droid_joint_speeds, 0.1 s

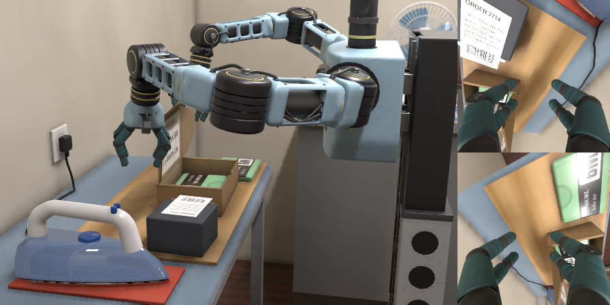R joints 121 55 -118 102 -72 71 62, 513 -219 178, 17 19 -97, -93 35 -9, 52, tips 18 -34 131, 19 33 131, -19 34 131, -19 -34 131. L joints 101 58 -92 105 -83 81 69, 505 209 177, 17 -19 -97, 92 38 9, 52, tips 18 34 131, 19 -34 131, -19 -35 131, -19 34 131. Torso joints 689. Base. Camera 55 1426 561, 20 -94 -28, -98 -21 0

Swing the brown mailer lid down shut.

[-0.08, -0.34, 0.03, -0.26, 0.06, 0.11, -0.22, 0.53, 0.000, 0.000, 0.000, 0.000, 0.000, 0.000, 0.000, 0.000, 0.000, 0.000, 0.000, 0.000, 0.09, -0.29, -0.12, -0.23, 0.03, 0.09, -0.22, 0.53, 0.000, 0.000, 0.000, 0.000, 0.000, 0.000, 0.000, 0.000, 0.000, 0.000, 0.000, 0.000, 0.006, 0.000, 0.000, 0.00]
